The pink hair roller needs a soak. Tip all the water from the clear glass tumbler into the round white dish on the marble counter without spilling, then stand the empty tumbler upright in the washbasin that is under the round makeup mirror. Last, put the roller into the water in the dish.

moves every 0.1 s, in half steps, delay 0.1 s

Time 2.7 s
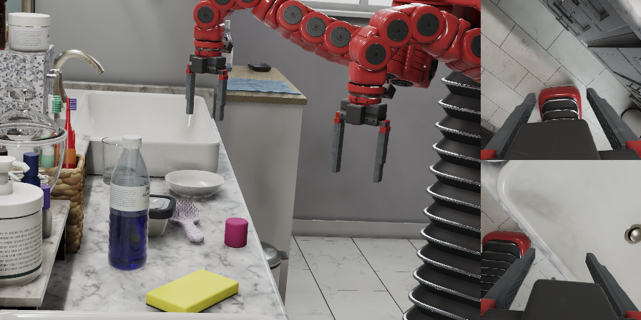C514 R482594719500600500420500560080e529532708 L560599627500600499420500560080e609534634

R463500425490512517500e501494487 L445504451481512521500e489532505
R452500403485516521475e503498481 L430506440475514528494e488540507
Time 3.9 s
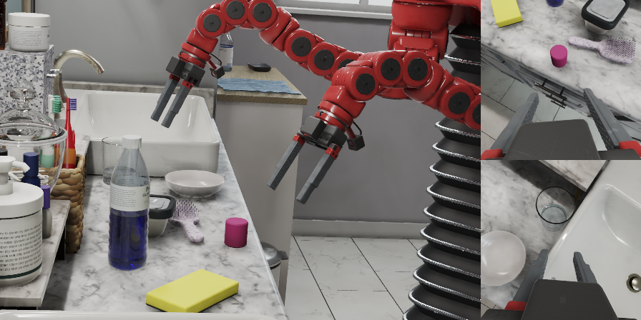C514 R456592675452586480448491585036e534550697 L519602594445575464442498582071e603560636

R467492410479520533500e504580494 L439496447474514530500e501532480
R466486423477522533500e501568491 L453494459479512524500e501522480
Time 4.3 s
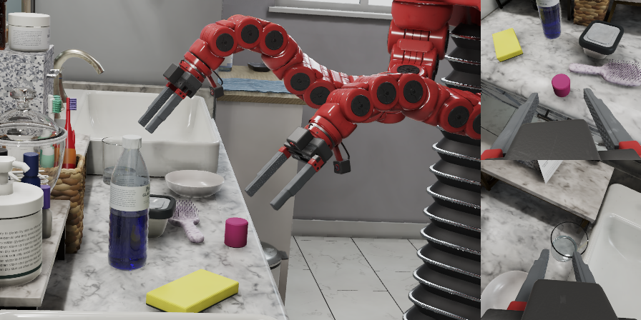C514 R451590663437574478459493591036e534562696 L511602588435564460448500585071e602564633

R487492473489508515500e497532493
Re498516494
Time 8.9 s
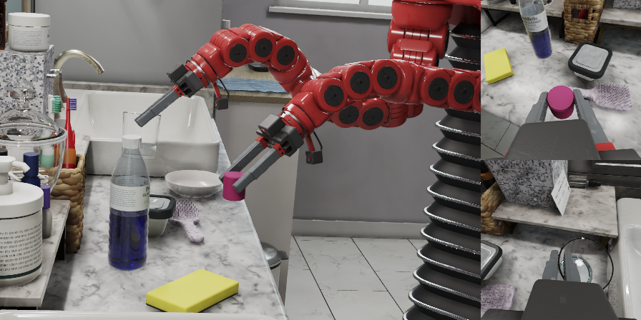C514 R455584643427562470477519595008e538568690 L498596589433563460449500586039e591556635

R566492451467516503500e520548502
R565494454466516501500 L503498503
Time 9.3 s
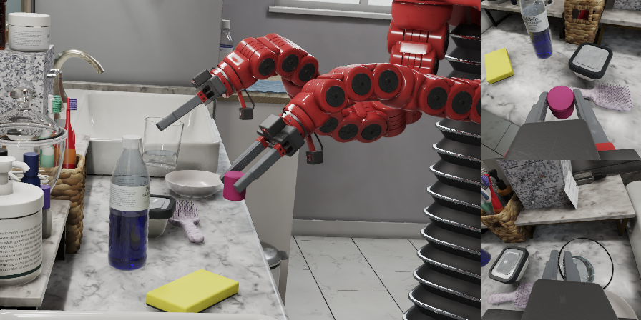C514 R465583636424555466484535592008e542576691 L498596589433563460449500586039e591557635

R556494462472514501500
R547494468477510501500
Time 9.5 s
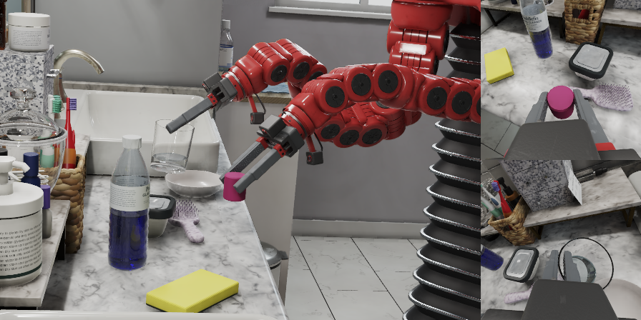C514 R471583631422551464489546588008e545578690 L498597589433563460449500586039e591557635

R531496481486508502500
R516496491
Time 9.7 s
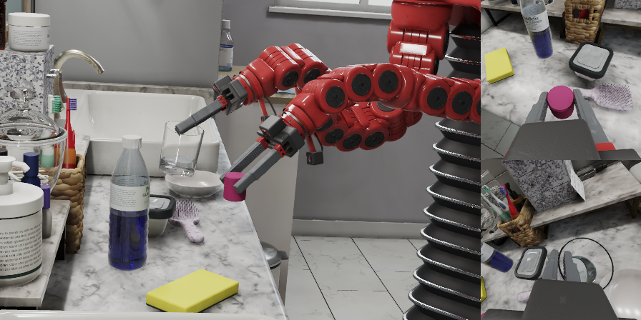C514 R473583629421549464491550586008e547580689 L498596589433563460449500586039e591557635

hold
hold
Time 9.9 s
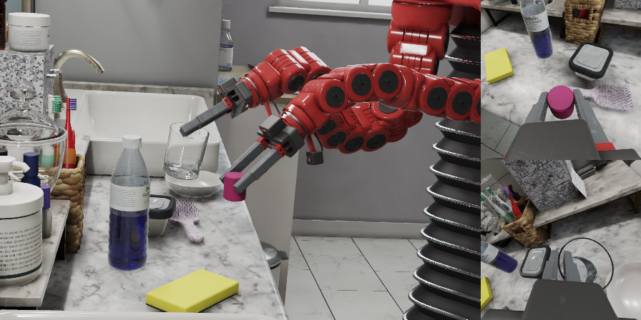C514 R474583629420548464492551586008e547580688 L498597589433563460449500586039e591557635

hold
hold
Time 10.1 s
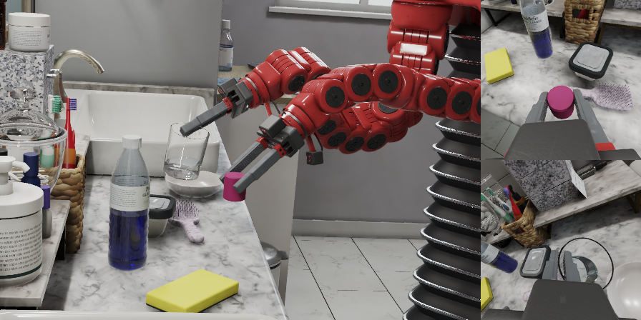C514 R474583629420548464492551586008e547580688 L498597589433563460449500586039e591557635

hold
hold
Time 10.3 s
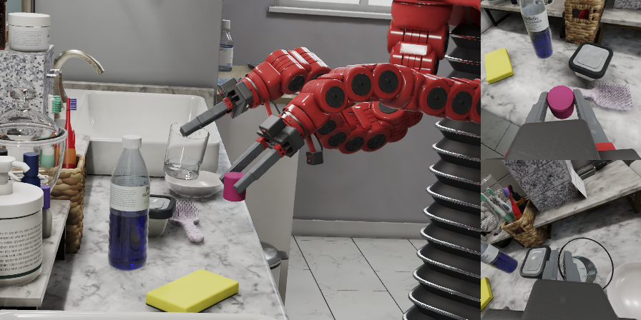C514 R474583629420548464492551586008e547580688 L498597589433563460449500586039e591557635

hold
R504498509489502500500
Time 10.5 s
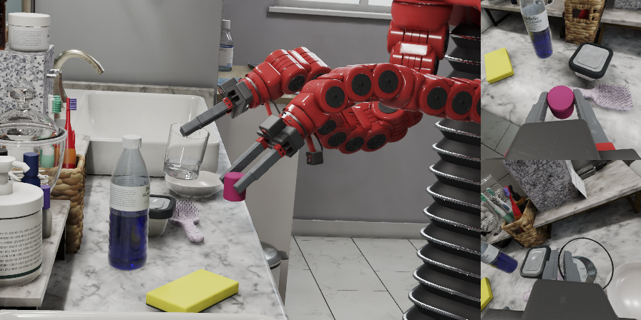C514 R474583629420548464492551586008e547580688 L498597589433563460449500586039e591557635

R503500518478504498500
R502504527465508499500
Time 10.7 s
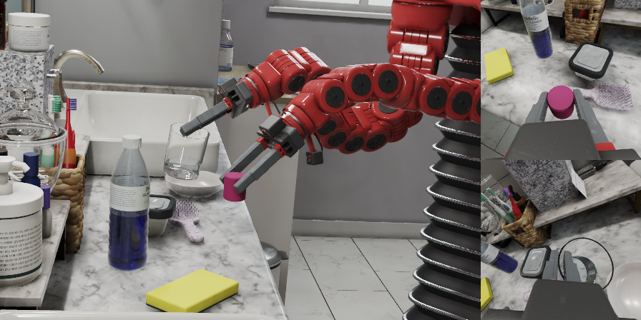C514 R474583629420547463493554584008e546582691 L498597589433563460449500586039e591557635

R502506532461510499500
R504508531458512498500
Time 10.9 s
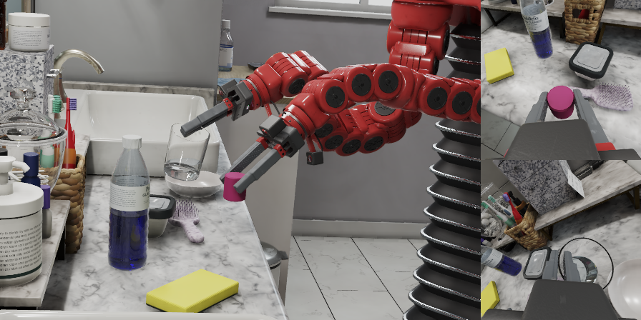C514 R474584632419543460495562578008e546586696 L498597589433563460449500586039e591557635

R502506532458510498500
R502504527461510499500
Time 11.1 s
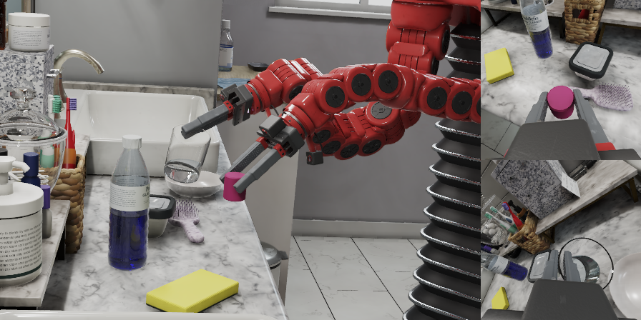C514 R474585635418538457499574567008e546590700 L498597589433563460449500586039e591557635

R502506527465508499500
R503506523467508498500
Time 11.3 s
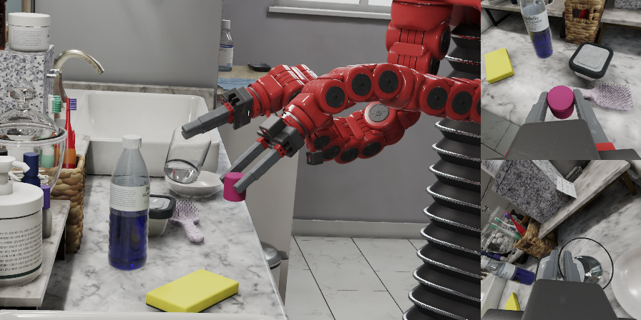C514 R474586637417533455501581559008e547595703 L498597589433563460449500586039e591557635

R504504520469506498500
R503506518471504499500
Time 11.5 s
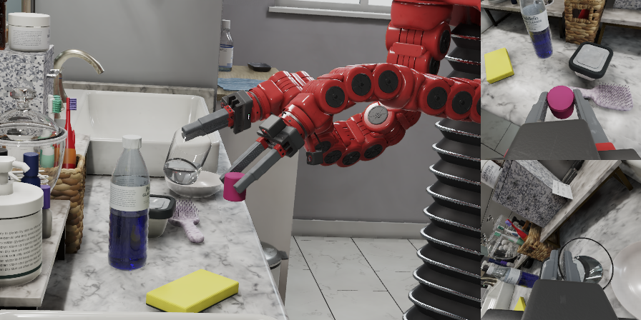C514 R474587639416529454502586550008e548598706 L498597589433563460449500586039e591557635

R503504518473504498500
R502502516474504500500e511530521
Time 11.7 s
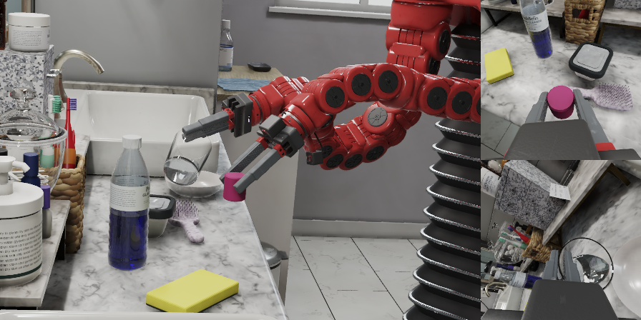C514 R474588640416527453503589545008e549601708 L498597589433563460449500586039e591557635

R502502516476504499500
R504506516478504498500
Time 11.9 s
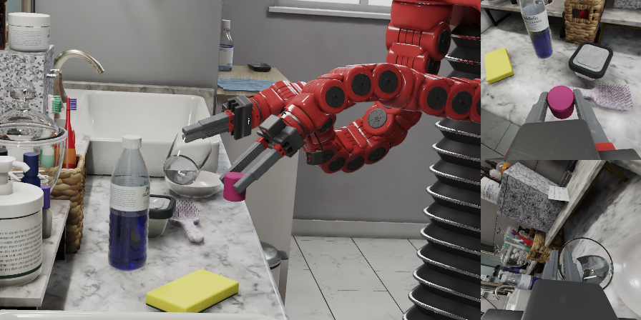C514 R474588642415522452504593536008e550604710 L498597589433563460449500586039e591557635

R504504516478502498500
R502500516476502499500
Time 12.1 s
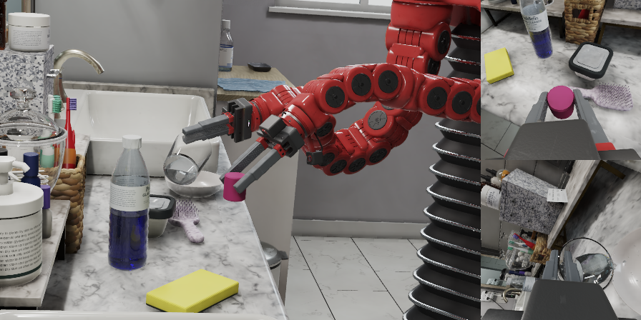C514 R474589643415521451505595531008e552606711 L498597589433563460449500586039e591557635

R503500518476502499500
R503500518476502499500
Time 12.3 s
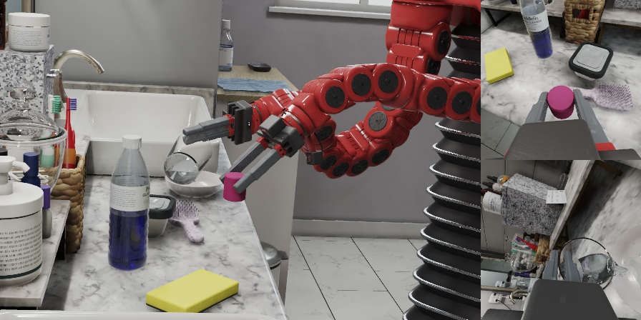C514 R474589644415517450506597524008e553609712 L498597589433563460449500586039e591557635

R505498517476502499500
R505498517475502497500
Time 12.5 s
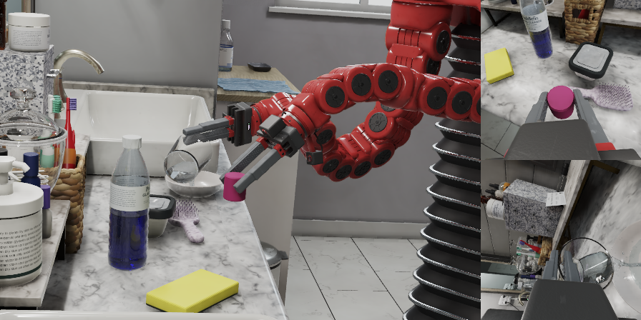C514 R475589646415513450506599516008e555611713 L498597589433563460449500586039e591557635

R505498517475502497500
R504496520473502498500
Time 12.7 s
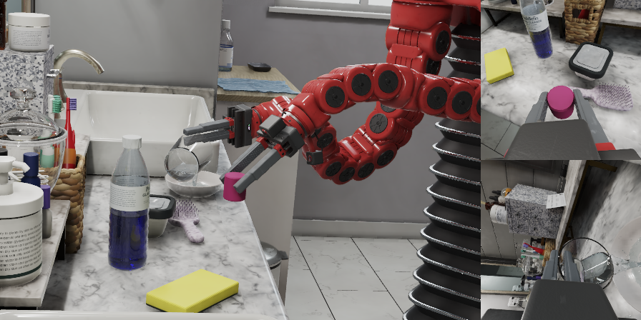C514 R475590647415511449507599510008e556613714 L498597589433563460449500586039e591557635

R505494524470502500500
R505496528467500498500
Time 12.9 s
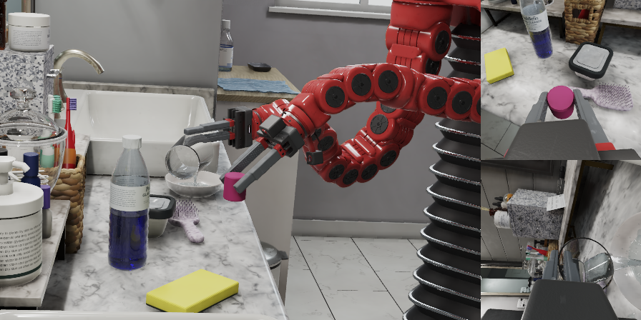C514 R475590649414507449508600500008e559616715 L498597589433563460449500586039e591557635

R506494530464500497500
R506496530467500498500
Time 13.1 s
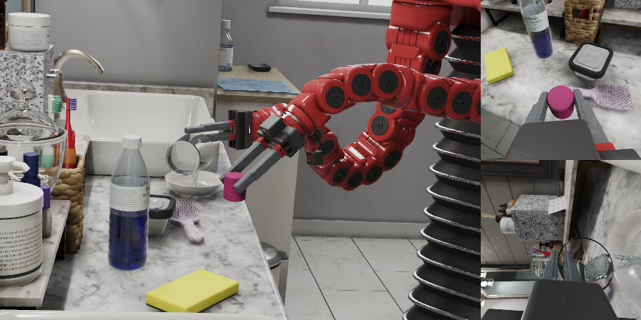C514 R475590651414503448508599492008e561619716 L498597589433563460449500586039e591557635

R506494526471500499500
R504494516482500499500
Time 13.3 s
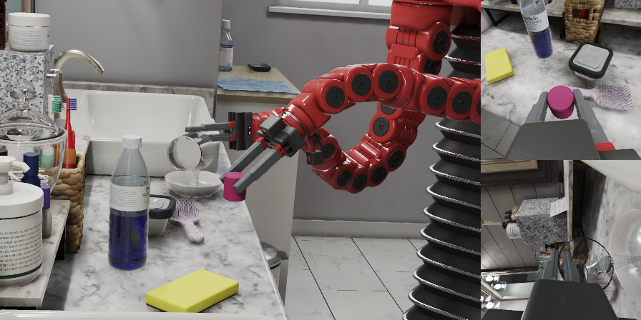C514 R476590654414499448509598482008e564621717 L498597589433563460449500586039e591557635

hold
hold
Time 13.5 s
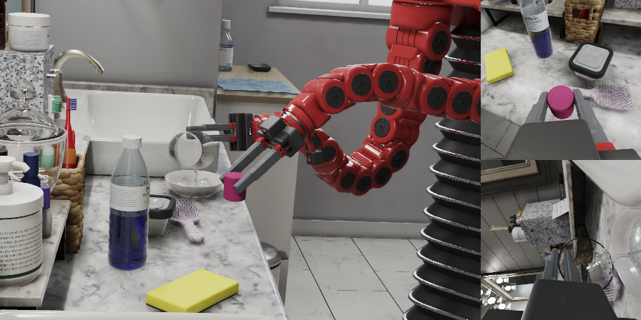C514 R476589655415497448510597477008e564622717 L498597589433563460449500586039e591557635

R503496501
hold
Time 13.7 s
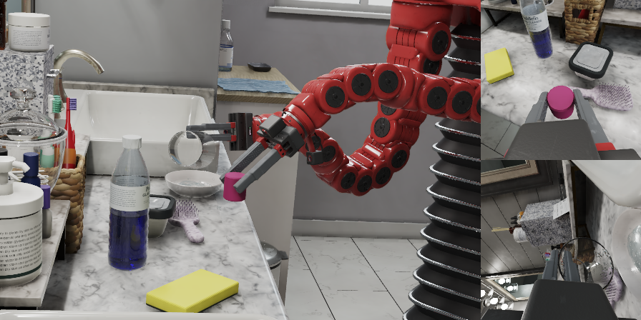C514 R476589655414497448510597477008e564622717 L498597589433563460449500586039e591557635

hold
R501490493510500503500
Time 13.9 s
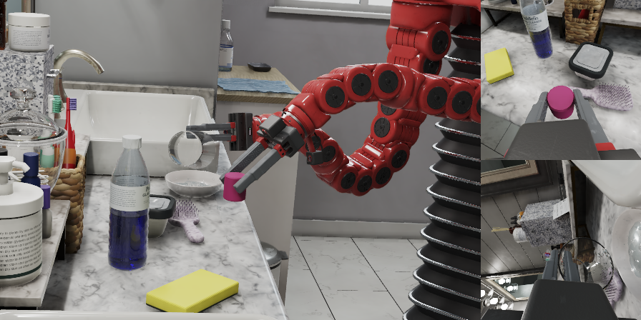C514 R476589655414497448510597477008e565622717 L498597589433563460449500586039e591557635

R501482482520500502500
R501474471532498504500e456458494
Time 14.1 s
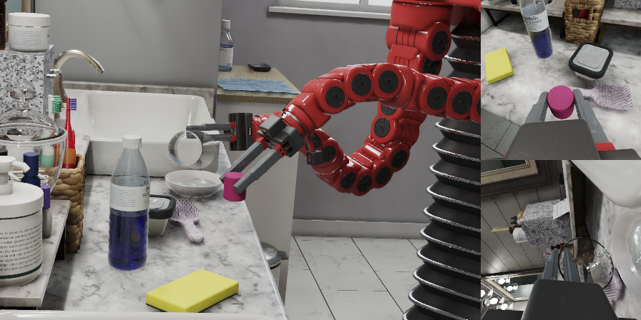C514 R475589654414499448509598482008e563620716 L498597589433563460449500586039e591557635

R500470468538498504500e448446493
R500468468541498505500
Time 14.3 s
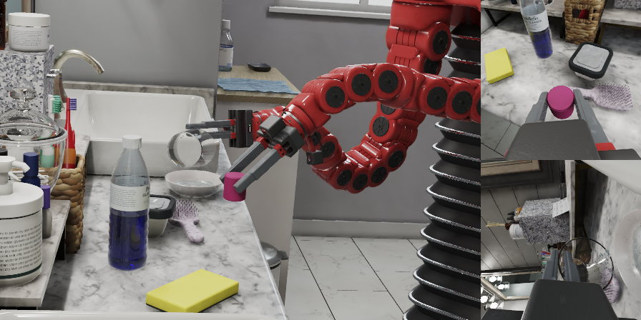C514 R475587652415502448509599490008e559616716 L498597589433563460449500586039e591557635

R500470470545498503500
R498468473545498503500
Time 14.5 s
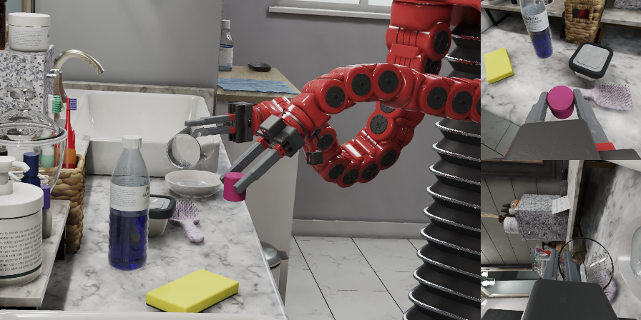C514 R475585649415508448508600503008e554610715 L498597589433563460449500586039e591557635

R493468483545498503500
R482468499544498501500
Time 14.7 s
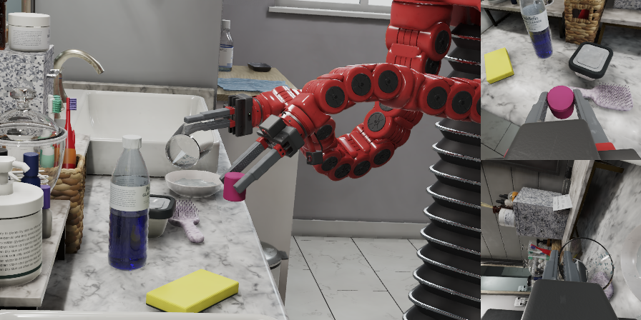C514 R474583646415515449507598518008e550604713 L498597589433563460449500586039e591557635

R474468515544498497500
R463470537545500493500
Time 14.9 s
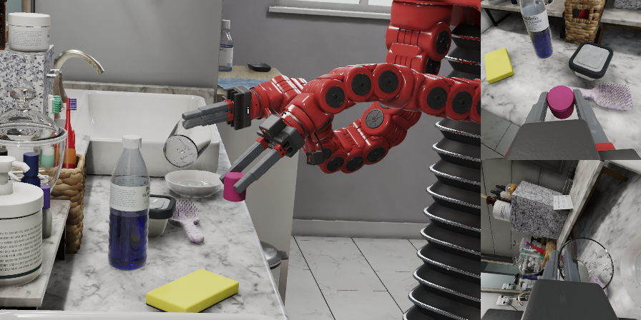C514 R472580646415522452507595531008e546598712 L498597589433563460449500586039e591557635

R457468552542500491500
R450470568543502489500
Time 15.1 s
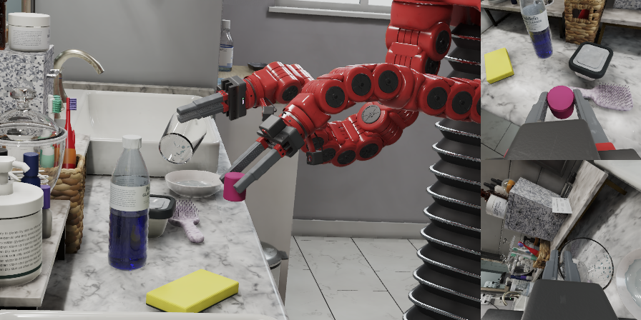C514 R469578649416530455509590544008e541590712 L498597589433563460449500586039e591557635

R446472578543502489500
R444476584543502489500
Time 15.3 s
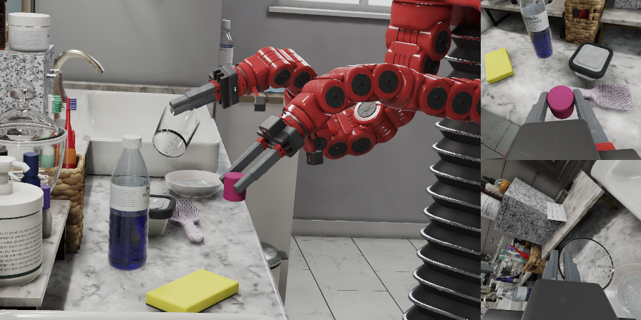C514 R464576655417539460512583555008e536583713 L498597589433563460449500586039e591557635

R444478590543502489500 L504496505
R446480596543504489500 L498488522500506500500
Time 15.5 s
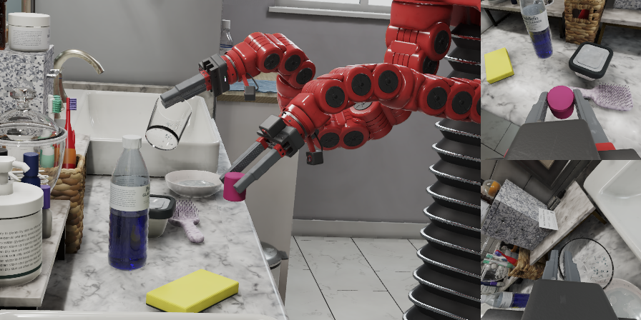C514 R459574663419547466515574565008e532576715 L498597589433563460449500586039e591557635

R449488601542504487500 L491480547500514500500
R452492610543504489500 L480470582500526500500
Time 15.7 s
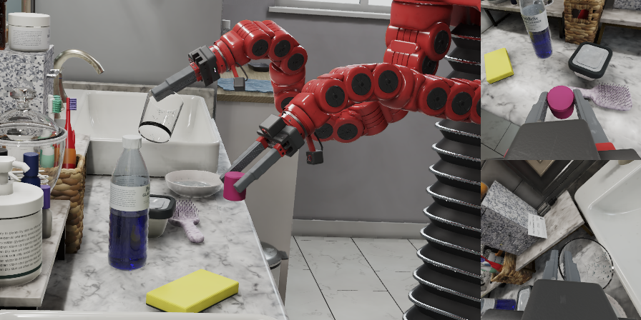C514 R454573671420554473518564575008e530570716 L498596591432563461450500587039e591557636

R453500617543502489500 L472466611500536500500
R456504624543502489500 L466470633500542500500
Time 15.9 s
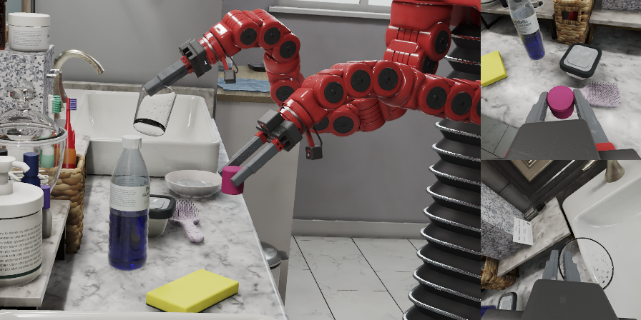C514 R449573681422560481521553582008e528566717 L496594598430563466457500590039e591556638

R456516630543504489500 L466478637500544500500
R459526627541504490500 L463492641500544500500
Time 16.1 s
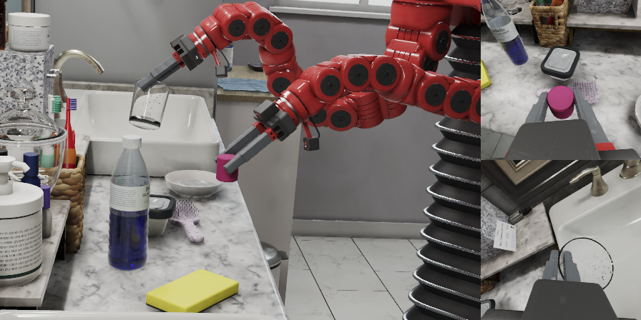C514 R444574694426566491524539589008e526563718 L492591613426563478472500596039e591555640

R459534627539504490500 L463504641500544500500
R462554617537502489500 L463516641500542500500
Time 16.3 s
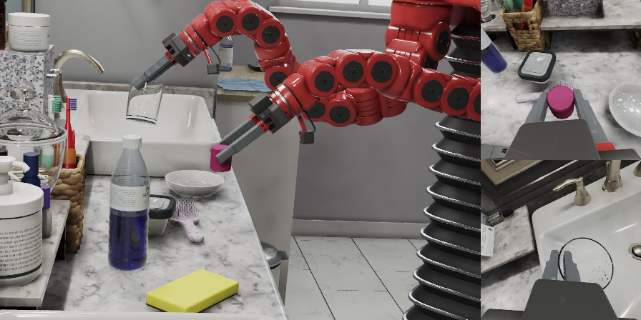C514 R440577705428569500526527593008e525562719 L488591625423563488485501599039e590554643

R464568608533502491500 L463526636501540502500
R469588588527502493500 L467538630501538502500
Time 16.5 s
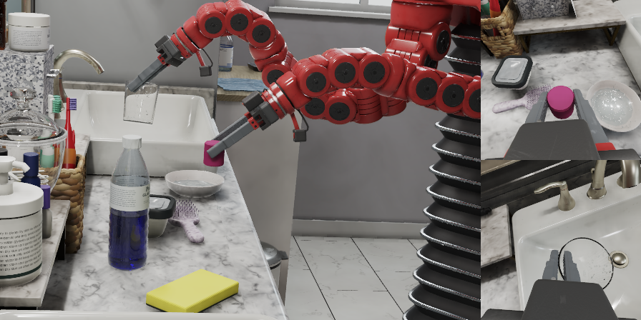C514 R437581713430571505526519595008e524563720 L485593634423563495494501600039e587554646

R475602571522502495500 L470546621500536500500
R480608551516502498500 L477540596500528500500
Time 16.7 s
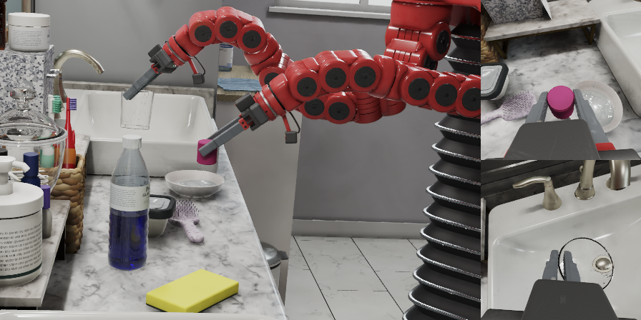C514 R434589720431572511527511596008e523567721 L482596645422563504505500600039e585557650

R487604536512500497500 L483530570500520500500
R493584520506500500500 L493514540
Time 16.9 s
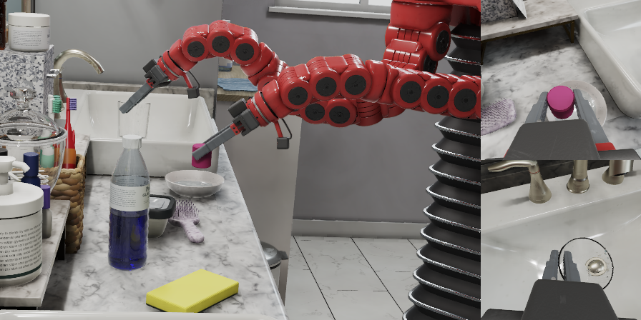C514 R432599725432572514527506596008e523573723 L480601653423563511514500599039e582558653

R502564510
R503536503
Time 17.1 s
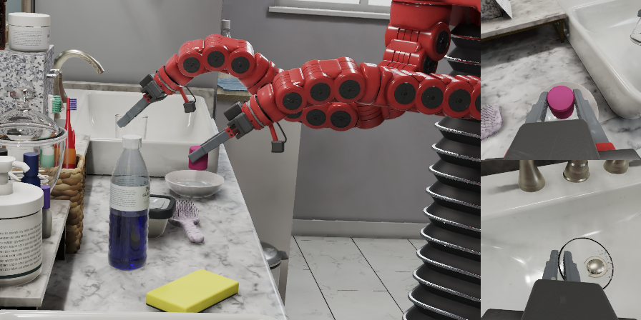C514 R431607726433572516527505596008e524577724 L479602657423563513517500599039e581558654

hold
hold
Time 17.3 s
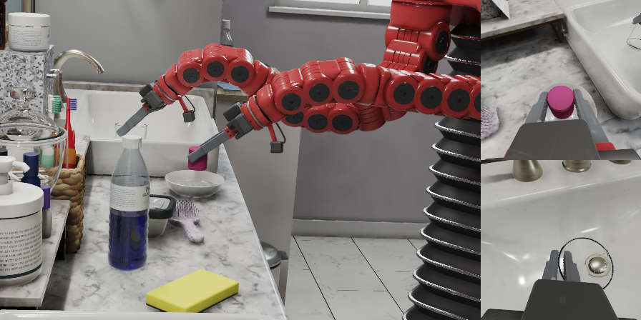C514 R432610727432572516527505596008e524578724 L479602657423563513517500599038e581558654

hold
hold
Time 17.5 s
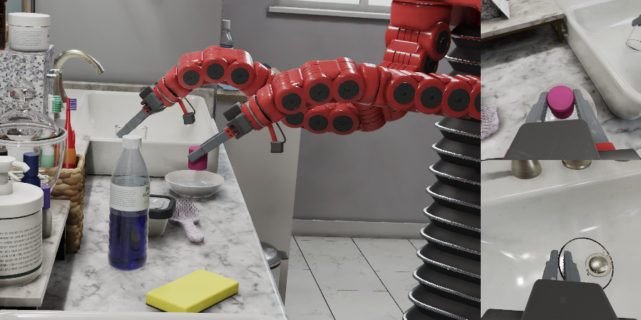C514 R431610727432572516527505596008e524578724 L479602657423563513517500599038e581558654

hold
L506496500
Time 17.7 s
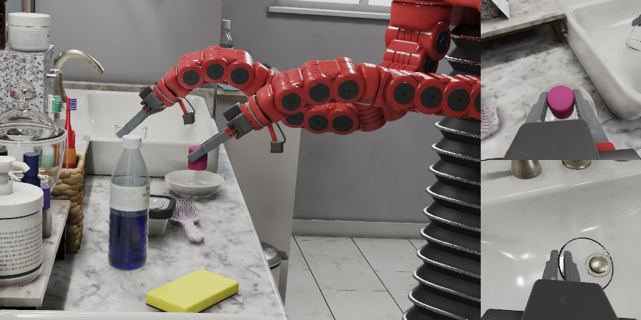C514 R431610727432572516527505596008e524578724 L478602657423563513517500599038e581558654

R504494498
hold
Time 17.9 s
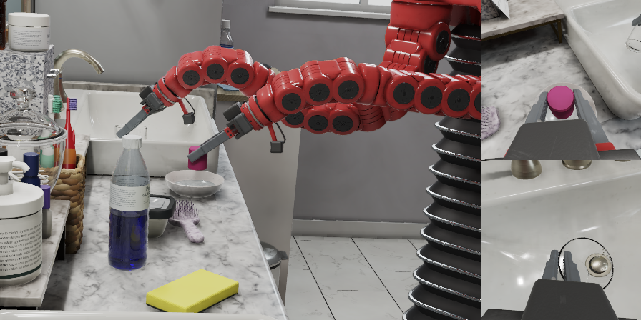C514 R431610727432572516527505596008e524578724 L479602657423563513517500599038e582559654

hold
hold
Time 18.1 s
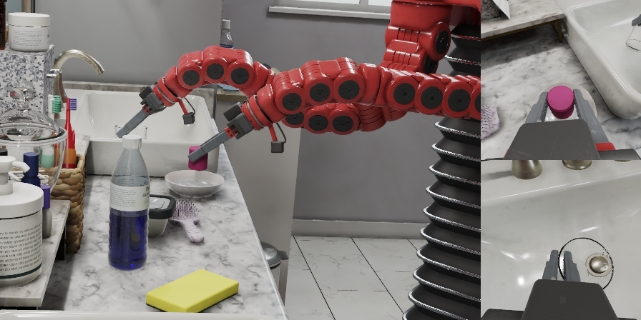C514 R431610726432572516527505596008e524578724 L479602657423563513517500599038e582559654

hold
hold
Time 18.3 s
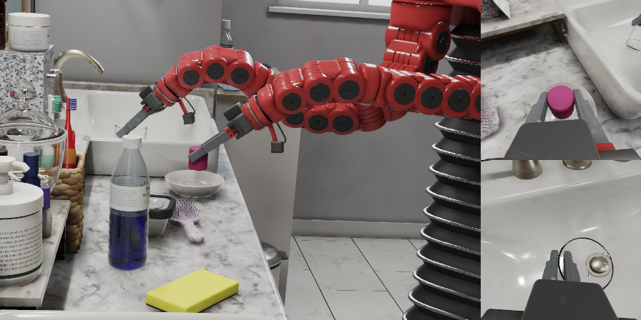C514 R431610726432572516527505596008e524578724 L479602657423563513517500599038e582559654

hold
R504496500
